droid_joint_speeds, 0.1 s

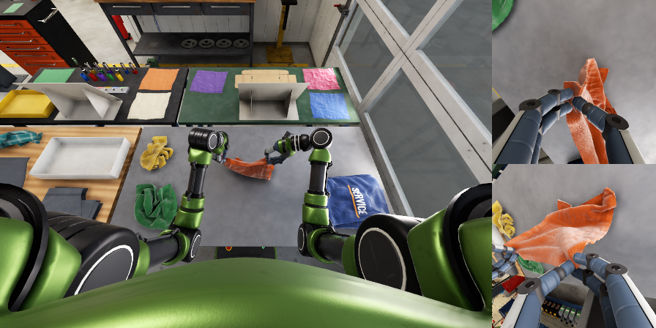R joints 7 3 112 69 -100 118, 476 -107 1071, 0 45 -89, -18 -88 -45, 0, tips 0 -7 145, 12 7 146, -12 1 146. L joints -12 2 119 11 -82 165, 502 106 1052, 1 0 -100, 86 -50 1, 0, tips 0 6 145, 12 -9 147, -12 -9 147. Torso joints 761. Base. Head 0 62. Camera 98 0 1747, 47 0 -88, 0 -100 0

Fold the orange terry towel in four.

[0.17, 0.07, 0.20, 0.52, -0.08, 0.34, 1.00, 0.000, 0.000, 0.000, 0.000, 0.009, 0.006, 0.000, 0.000, 0.000, -0.01, 0.19, 0.35, 0.05, -0.59, 0.09, 1.00, 0.000, 0.000, 0.000, 0.000, 0.000, 0.000, 0.000, 0.000, 0.000, 0.000, 0.000, 0.000, 0.00, 0.00, 0.00]
